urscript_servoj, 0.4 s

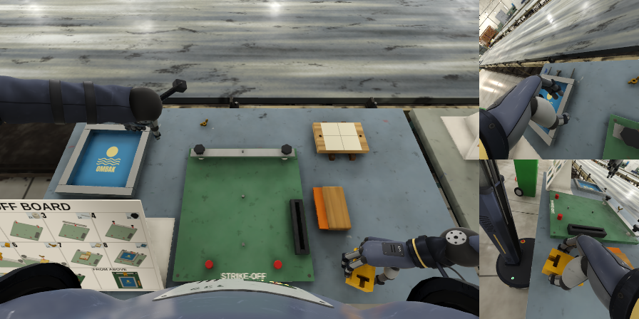R joints -1 86 -62 114 126 -31 -82, 171 -301 46, -35 14 -93, 35 94 1, 46, tips 15 17 124, 23 78 125, 6 78 125, -10 40 59, -21 39 54. L joints 86 46 -115 108 43 -82 123, 526 274 152, 0 0 -100, -68 -74 0, 40, tips 16 -19 124, 24 -75 125, 6 -75 125, -10 -40 66, -21 -39 59. Torso joints 860. Base. Head 2 60. Camera 117 2 705, 50 2 -87, 3 -100 0
servoj([-0.0115, 1.5056, -1.0756, 1.9843, 2.1976, -0.5484, -1.4338]) # right
rq_move(133) # right
set_thumb([0.015, 0.017, 0.124]) # right
set_index([0.023, 0.078, 0.125]) # right
set_middle([0.006, 0.078, 0.125]) # right
set_ring([-0.010, 0.040, 0.059]) # right
set_little([-0.021, 0.039, 0.054]) # right
servoj([1.4971, 0.8076, -2.0080, 1.8848, 0.7573, -1.4354, 2.1434]) # left
rq_move(148) # left
set_thumb([0.016, -0.019, 0.124]) # left
set_index([0.024, -0.075, 0.125]) # left
set_middle([0.006, -0.075, 0.125]) # left
set_ring([-0.010, -0.040, 0.066]) # left
set_little([-0.021, -0.039, 0.059]) # left
set_torso([0.860])
set_base([0.000, 0.000, 0.0000])
set_head([0.0331, 1.0458])

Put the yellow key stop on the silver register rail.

servoj([-0.0106, 1.5291, -1.0717, 2.0083, 2.2080, -0.5468, -1.4301]) # right
rq_move(173) # right
set_thumb([0.017, 0.050, 0.115]) # right
set_index([0.023, 0.060, 0.122]) # right
set_middle([0.005, 0.062, 0.121]) # right
set_ring([-0.011, 0.042, 0.057]) # right
set_little([-0.021, 0.040, 0.052]) # right
set_base([0.000, 0.000, -0.0001])
set_head([0.0302, 1.0437])
